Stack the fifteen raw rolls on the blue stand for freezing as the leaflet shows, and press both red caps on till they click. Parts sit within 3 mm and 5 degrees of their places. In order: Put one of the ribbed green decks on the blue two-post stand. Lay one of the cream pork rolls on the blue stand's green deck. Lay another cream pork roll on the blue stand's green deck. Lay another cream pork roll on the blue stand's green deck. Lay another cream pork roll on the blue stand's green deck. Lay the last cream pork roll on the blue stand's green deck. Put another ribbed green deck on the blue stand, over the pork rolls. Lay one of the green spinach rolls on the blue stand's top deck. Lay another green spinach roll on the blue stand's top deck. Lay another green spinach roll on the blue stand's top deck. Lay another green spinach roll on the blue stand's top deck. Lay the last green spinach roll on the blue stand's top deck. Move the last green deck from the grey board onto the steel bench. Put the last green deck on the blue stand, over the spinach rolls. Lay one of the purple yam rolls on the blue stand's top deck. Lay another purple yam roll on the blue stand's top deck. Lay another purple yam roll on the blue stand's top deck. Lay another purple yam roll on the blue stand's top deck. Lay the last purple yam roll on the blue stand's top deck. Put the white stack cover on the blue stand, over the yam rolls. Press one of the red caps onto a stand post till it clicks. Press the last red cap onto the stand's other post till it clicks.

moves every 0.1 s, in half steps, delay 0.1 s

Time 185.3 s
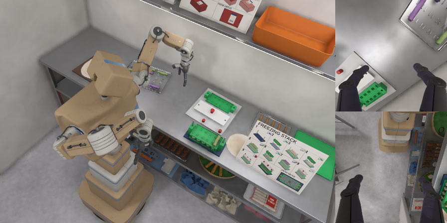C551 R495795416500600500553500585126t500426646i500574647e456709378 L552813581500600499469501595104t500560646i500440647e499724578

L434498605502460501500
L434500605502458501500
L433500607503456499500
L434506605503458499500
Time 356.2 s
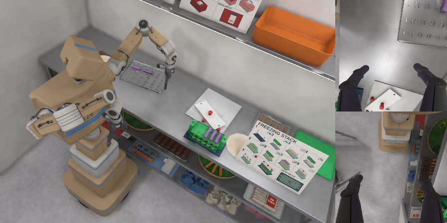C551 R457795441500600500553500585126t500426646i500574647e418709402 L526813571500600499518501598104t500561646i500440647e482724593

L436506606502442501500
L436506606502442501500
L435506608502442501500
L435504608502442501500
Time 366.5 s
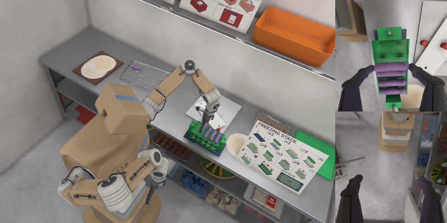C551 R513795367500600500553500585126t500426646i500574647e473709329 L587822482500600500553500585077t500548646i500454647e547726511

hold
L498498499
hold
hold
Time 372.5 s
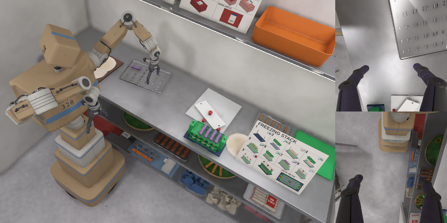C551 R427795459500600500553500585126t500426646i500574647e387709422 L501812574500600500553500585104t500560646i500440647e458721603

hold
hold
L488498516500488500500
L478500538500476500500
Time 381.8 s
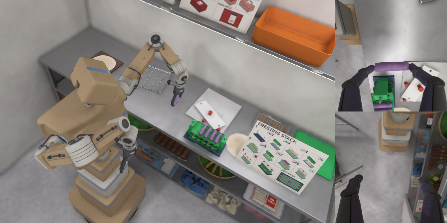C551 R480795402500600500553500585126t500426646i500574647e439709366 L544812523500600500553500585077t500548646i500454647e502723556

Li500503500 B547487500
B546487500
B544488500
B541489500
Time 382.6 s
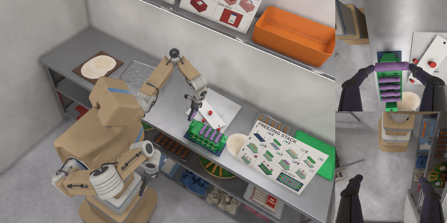C551 R505795375500600500553500585126t500426646i500574647e465709338 L569812495500600500553500585077t500548646i500454647e528723528

B525493501
B520495501
B516496500
B511497500
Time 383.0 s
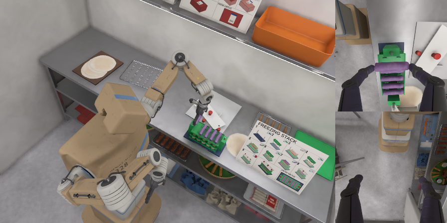C551 R513795367500600500553500585126t500426646i500574647e473709330 L576812488500600501552500585077t500548646i500454647e535723520

B507498500
hold
hold
hold
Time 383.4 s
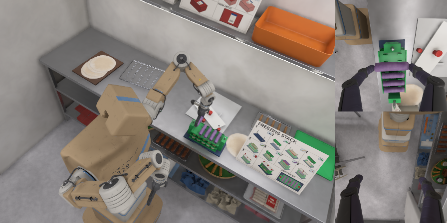C551 R514795365500600500553500585126t500426646i500574647e475709327 L578812486500600500553500585077t500548646i500454647e537723517

L500518500
L503538502
L505542503
L503534502
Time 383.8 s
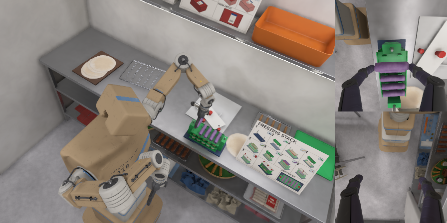C551 R514795365500600500553500585126t500426646i500574647e475709327 L579817487500600500553500585077t500548646i500454647e540725518

L499522502
L496510500
L497502498
L497500498
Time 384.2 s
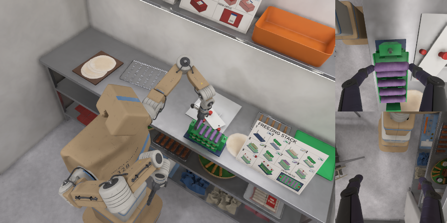C551 R514795365500600500553500585126t500426646i500574647e475709327 L579822487500600500552500585077t500548646i500454647e542728518

hold
L497498501
hold
hold
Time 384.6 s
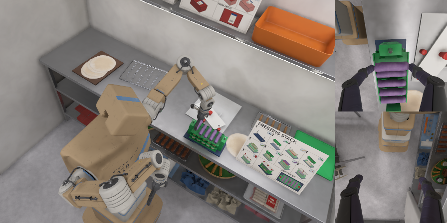C551 R514795365500600500553500585126t500426646i500574647e475709327 L579823487500600500553500585077t500548646i500454647e542729518

L497510498498500499500
L498524496
L497528498
L497522498
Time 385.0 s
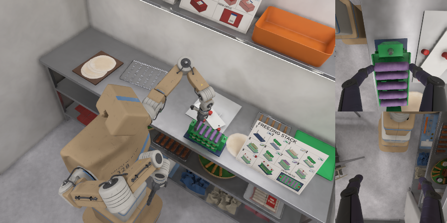C551 R514795365500600500553500585126t500426646i500574647e475709327 L580826487500600500553500585077t500548646i500454647e543731519

L497510498
hold
hold
hold
Lt500499500i500502500
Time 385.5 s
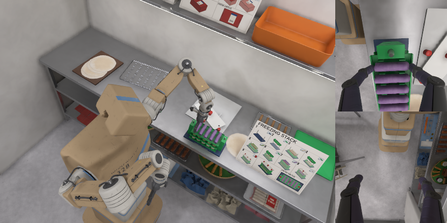C551 R514795365500600500553500585126t500426646i500574647e475709327 L579829486500600500553500585077t500548646i500454647e544733519

L497496501t500499500i500500501
L497494501t500502500i500498500
Lt500505500i500496500
L496494500t500511500i500489499
L496490500t500511500i500487500
L496476500t500507500i500490500
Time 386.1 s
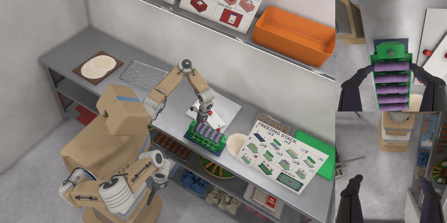C551 R514795365500600500553500585126t500426646i500574647e475709327 L580828486500600500553500585087t500554646i500450647e544733519

L496458500
L498438499
L497428501
L497440501
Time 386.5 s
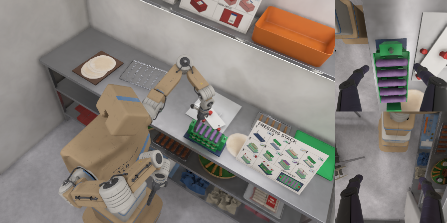C551 R514795365500600500553500585126t500426646i500574647e475709327 L579821486500600500552500585103t500560646i500440647e541728518

L496458500
L497478498
hold
L497496501
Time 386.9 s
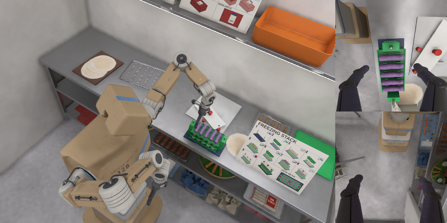C551 R514795365500600500553500585126t500426646i500574647e475709327 L579812486500600500553500585104t500560646i500440647e538723517

hold
B500500499
B495505490
B486513474
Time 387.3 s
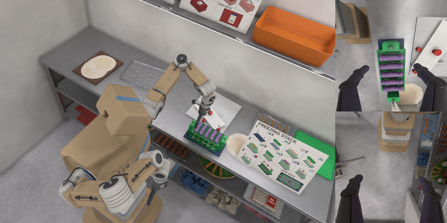C551 R514795365500600500553500585126t500426646i500574647e475709327 L579812486500600500553500585104t500560646i500440647e538723517

B477521457
B471526446
B469529442
B472527447
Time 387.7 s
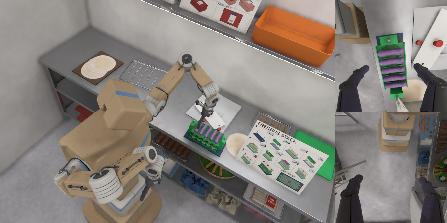C551 R506795371500600500562500578126t500426646i500574647e463709338 L584812484500600500562500579104t500560646i500440647e546723520

B477522456
B485513472
hold
hold
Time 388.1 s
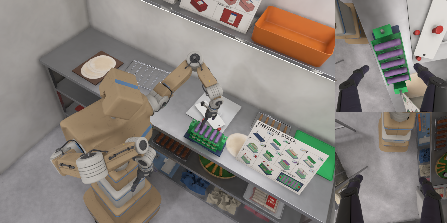C551 R498795378500600500572501570126t500426646i500574647e450709350 L590812481500600499571500570104t500560646i500440647e557723519

L497496497
hold
hold
hold
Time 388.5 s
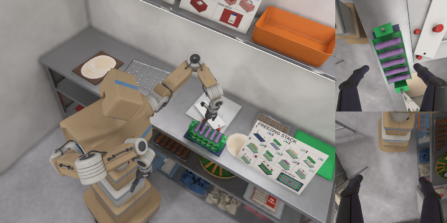C551 R497795377500600500572500570126t500426646i500574647e450709350 L590812480500600500571500570104t500560646i500440647e557723520

hold
hold
L503498518500488500500t500487500i500510500
L511502541500474500500t500485500i500511500
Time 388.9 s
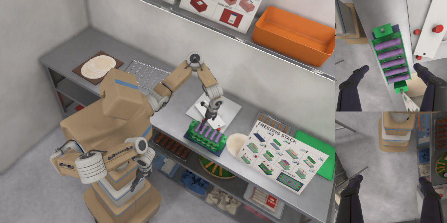C551 R497795378500600500572500570126t500426646i500574647e450709350 L590812480500600500571500570104t500560646i500440647e557723520

L520506566500458500500t500488500i500511500e486504521
L525508585500446500500i500511500e480496517
L530508596501438498500i500511500e482502518
L533508599502436499500t500498500i500511500
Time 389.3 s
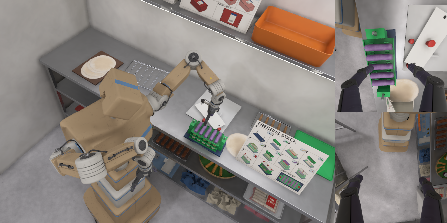C551 R497795378500600500572500570126t500426646i500574647e450709350 L594813493499600499549501587077t500546646i500452647e553724524

L533510599502436499500t500494500i500512500
L531518599502434499500t500492500i500505500
L531530594502434499500t500490500i500505500
L527544585502436499500t500499500i500503500
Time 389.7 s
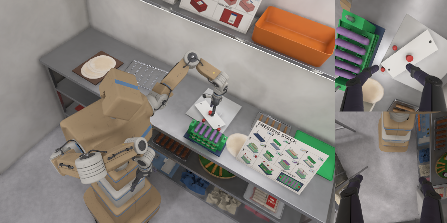C551 R497795378500600500572500570126t500426646i500574647e450709350 L602817514500600499502501600060t500541646i500465647e552727528

L520558566502440499500t500497499i500510498
L511564541502448499500t500499500i500501500
L506554523501462498500t500494499i500505499
L501536511501476498500t500496501i500498501
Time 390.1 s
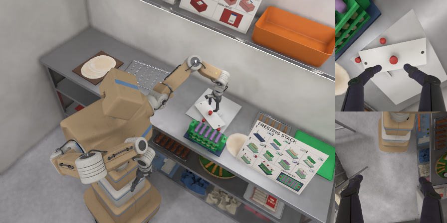C551 R497795378500600500572500570126t500426646i500574647e450709350 L607828528500600500460500592049t500536646i500471646e556737530

L499520504502488499500t500498500i500503500
L498510501t500498500i500498500
L496504499500500500500t500499500
L496500499i500498500
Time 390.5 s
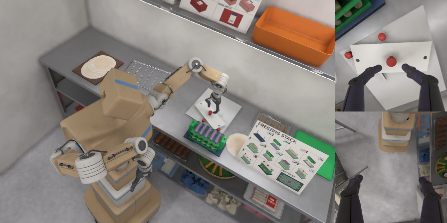C551 R497795378500600500572500570126t500426646i500574647e450709350 L608835530500600501450500587045t500533646i500471646e557741530

hold
hold
hold
L496514501
L496534501498500499500
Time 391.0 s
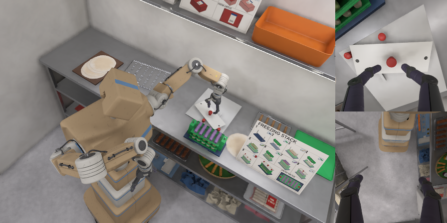C551 R497795378500600500572500570126t500426646i500574647e450709350 L608835530500600500450500587046t500532646i500469646e557741530

L496540501
L498534499
L496526499
L496518501
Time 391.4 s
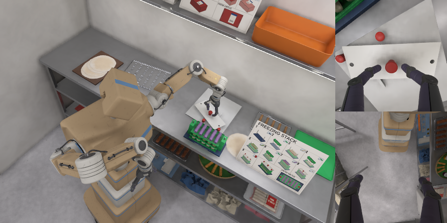C551 R497795378500600500572500570126t500426646i500574647e450709350 L608843530500600499450501587046t500532646i500469646e559746530

L496510501
hold
hold
L496496499
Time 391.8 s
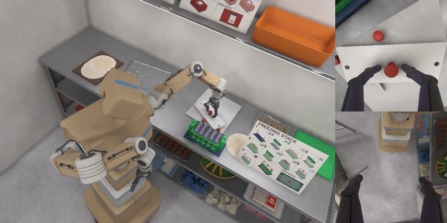C551 R497795378500600500572500570126t500426646i500574647e450709350 L608846530500600499450501587046t500532646i500469646e559748530

Lt500494500i500506500
Lt500488500i500512500
Lt500488500
Lt500488500i500512500
Lt500497499i500505499
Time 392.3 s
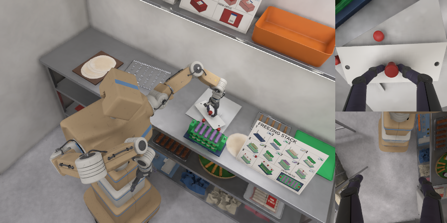C551 R497795378500600500572500570126t500426646i500574647e450709350 L608846530500600499450501587024t500520646i500479646e559747530

Lt500493497i500511496
Lt500489495i500517493
hold
L496494501t500488496i500517494
L496480501
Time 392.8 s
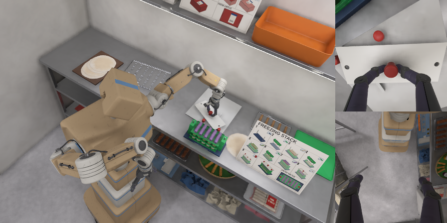C551 R497795378500600500572500570126t500426646i500574647e450709350 L608846530500600499450501587017t500517645i500484646e559748530

L496462499i500517493
L496434499
L494410498500498500500
L492392483500494500500
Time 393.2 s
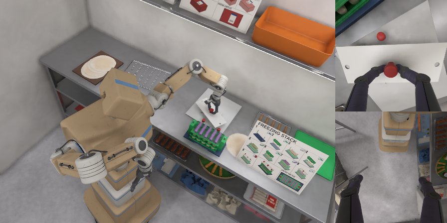C551 R497795378500600500572500570126t500426646i500574647e450709350 L608837530500600500450501587017t500517645i500483646e558743530

L490390462500492500500
L486412427500492500500e494446479
L480444396500492500500e502452471
L477462379499492502500e512464466
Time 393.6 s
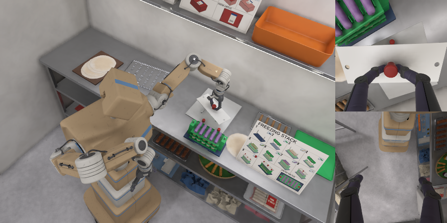C551 R497795378500600500572500570126t500426646i500574647e450709350 L606817519501600500445500584017t500517645i500483646e554732529

L479468373498492501500e518470459
L479472373498492501500e523470450
L477472372498492499500e526474445
L478472370498492499500e530478440
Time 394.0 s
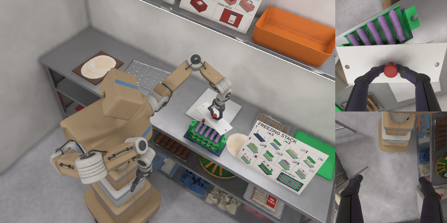C551 R497795378500600500572500570126t500426646i500574647e450709350 L602811493500600501441500581017t500517645i500483646e556724521

L478474370498490501500e529476429
L479480373498490501500e531482424
L478486369498492501500e529486417
L480490369496492499500
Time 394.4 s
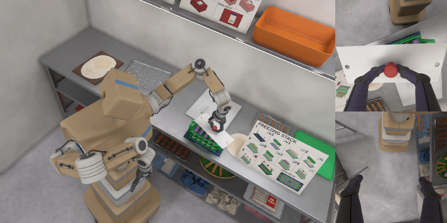C551 R497795378500600500572500570126t500426646i500574647e450709350 L598807466500600501436499577017t500517645i500483646e562718506

L479494373496492499500
L480496382498492501500e523508413
L483496401498494501500e525522428
L486498427496494501500e518518447
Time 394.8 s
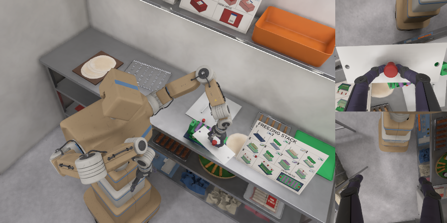C551 R497795378500600500572500570126t500426646i500574647e450709350 L595806440500600501432499573017t500517645i500483646e567717486

L489498451496496499500e507508462
L494496477
hold
hold
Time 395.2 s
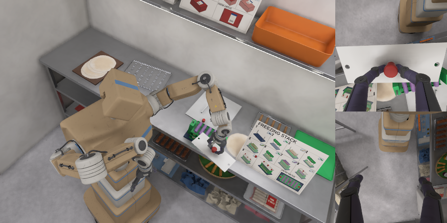C551 R497795378500600500572500570126t500426646i500574647e450709350 L593807431500600500430500571017t500517645i500483646e569719478

hold
hold
hold
B502498505
B510493518
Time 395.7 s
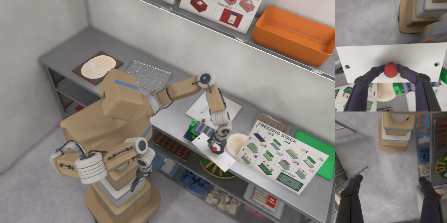C551 R497795378500600500572500570126t500426646i500574647e450709350 L593807431500600500430500572017t500517645i500483646e569719479

B520486536
B529480551
B533477559
B534477560
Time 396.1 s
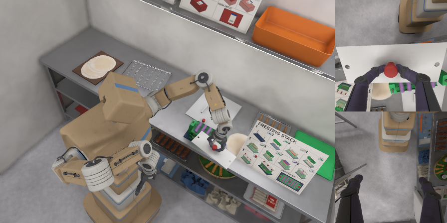C551 R504795373500600500565500576126t500426646i500574647e460709341 L595807435500600500424500565017t500517645i500483646e566719479

B530479552
B521485538
L494496503 B510493518
hold
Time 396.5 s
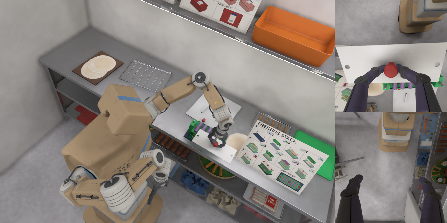C551 R516796366499600500553500585126t500426646i500574647e476709329 L596807441500600500415500553017t500517645i500483646e560719482

hold
hold
hold
hold
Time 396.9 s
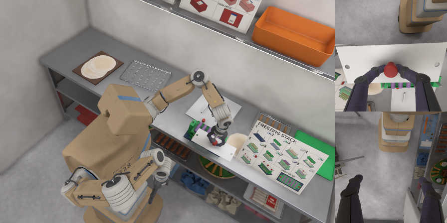C551 R516795367500600500552500585126t500426646i500574647e477709328 L596807442501600500415501552017t500517645i500483646e560719482

hold
hold
L497504498
L496512495500502500500e513516494
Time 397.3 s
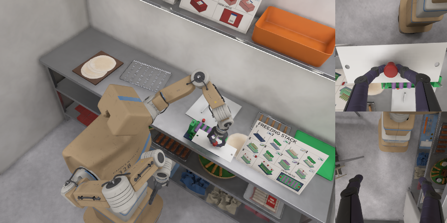C551 R516795366500600500552500585126t500426646i500574647e477709328 L596807442501600500415501552017t500517645i500483646e560719482

L496512495e514520496
L497508498e510516499
L497504501
hold
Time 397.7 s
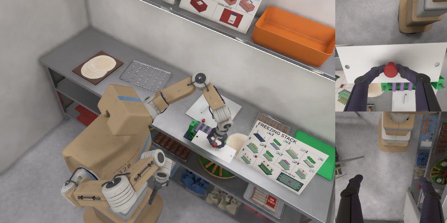C551 R516795366500600500552500585126t500426646i500574647e477709328 L596810441500600500415500553017t500517645i500483646e562722482

L496498500
hold
hold
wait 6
L496498519
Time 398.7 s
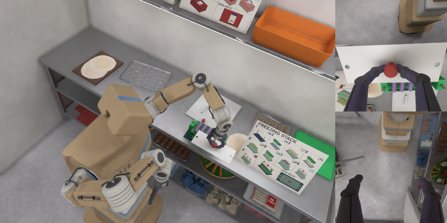C551 R516795366500600500552500585126t500426646i500574647e477709328 L596810441500600500415500553017t500517645i500483646e562722482

L495498544
L495498576
L495496599
L494498608498498499500e470508575
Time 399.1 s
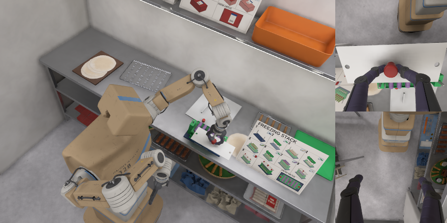C551 R516795366500600500552500585126t500426646i500574647e477709328 L596811450500600500415501553017t500517645i500483646e560723490

L492500607e465508570
L493504591e470506554
L493510570e480508534
L495516539e493508517
